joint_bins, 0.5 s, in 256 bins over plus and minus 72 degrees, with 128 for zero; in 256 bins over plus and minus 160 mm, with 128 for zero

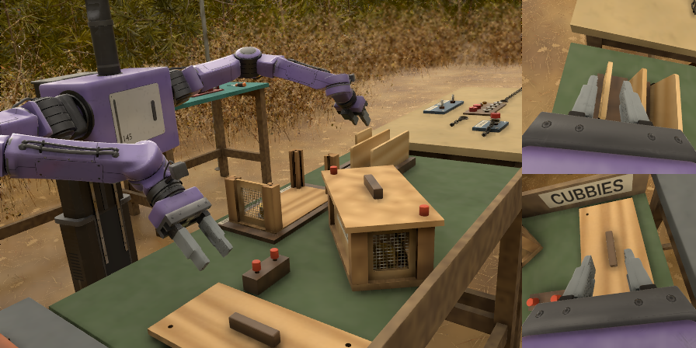R joints 117 77 53 116 27 61 54, 585 -388 152, 73 -17 -67, -23 -97 1, 46. L joints 115 62 49 78 30 92 72, 580 609 164, 17 70 -69, 97 -23 0, 36. Torso joints 746. Base. Camera 1010 -995 528, -44 84 -31, 89 44 -8

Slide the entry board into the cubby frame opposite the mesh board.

128 128 128 128 128 128 128 125 121 127 129 123 130 121 132 98 128 128 128 128
